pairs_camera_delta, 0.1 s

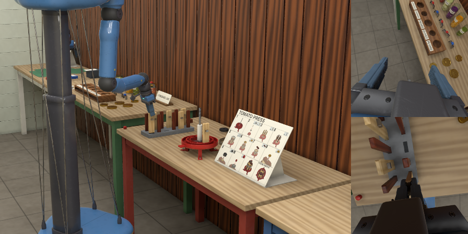R -143 -21 3185, 23 90 37, 51 21 -83, 11. L -718 -416 3572, -4 56 83, 100 -2 6, 94. Base. Camera 1673, 0 -97 -25

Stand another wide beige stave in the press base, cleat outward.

R: position x=+6 y=-19 z=-16 rotation rx=-0.5 ry=+1.7 rz=+1.5 grip=-11 | L: position x=+0 y=+0 z=+0 | base forward=+0 left=+0 turn_left=+0.0
